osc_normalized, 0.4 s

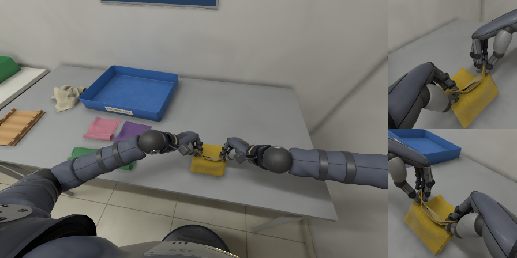R 432 -47 93, -8 40 -91, 93 36 7, 0, tips 14 38 126, 20 51 126, 4 51 126, -12 47 122, -28 49 109. L 428 50 95, -7 -40 -91, -93 35 -8, 0, tips 16 -42 123, 21 -55 125, 4 -54 125, -12 -50 122, -27 -52 109. Base. Head 10 52. Camera 124 13 643, 60 11 -79, 17 -98 0

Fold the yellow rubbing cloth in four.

[0.155, 0.004, -0.078, -0.084, 0.253, -0.048, 0.99, 0.000, 0.000, 0.000, 0.000, 0.000, 0.000, 0.000, 0.000, 0.000, 0.000, 0.000, 0.000, 0.000, 0.000, 0.000, 0.159, -0.001, -0.074, 0.072, 0.252, 0.048, 0.99, 0.000, 0.000, 0.000, 0.000, 0.000, 0.000, 0.000, 0.000, 0.000, 0.000, 0.000, 0.000, 0.000, 0.000, 0.000, 0.000, 0.000, 0.000, 0.000, 0.000]
